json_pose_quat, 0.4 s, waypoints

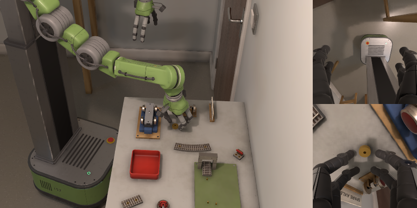R 637 -180 26, 8 20 -98, -93 37 0, 38, tips 19 -27 147, 18 27 147, -18 19 145, -18 -19 145. L 350 169 160, 0 0 -100, 0 -100 0, 126, tips 18 74 147, 18 -74 147, -18 -74 147, -18 74 147. Base. Camera 982 -1266 1148, -28 69 -67, 93 38 1
{"right": {"position": [0.637, -0.180, 0.026], "rotation": [0.086, -0.556, 0.824, 0.060], "gripper": 0.038, "thumb": [0.019, -0.027, 0.147], "index": [0.018, 0.027, 0.147], "middle": [-0.018, 0.019, 0.145], "ring": [-0.018, -0.019, 0.145]}, "left": {"position": [0.350, 0.169, 0.160], "rotation": [0.000, -1.000, 0.000, 0.001], "gripper": 0.126, "thumb": [0.018, 0.074, 0.147], "index": [0.018, -0.074, 0.147], "middle": [-0.018, -0.074, 0.147], "ring": [-0.018, 0.074, 0.147]}, "base": [0.000, 0.000, 0.000]}

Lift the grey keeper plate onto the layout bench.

{"right": {"position": [0.632, -0.182, 0.106], "rotation": [0.107, -0.480, 0.869, 0.057], "gripper": 0.042, "thumb": [0.019, -0.029, 0.147], "index": [0.018, 0.029, 0.147], "middle": [-0.018, 0.028, 0.147], "ring": [-0.018, -0.029, 0.147]}, "left": {"rotation": [0.000, -1.000, 0.000, 0.000]}}
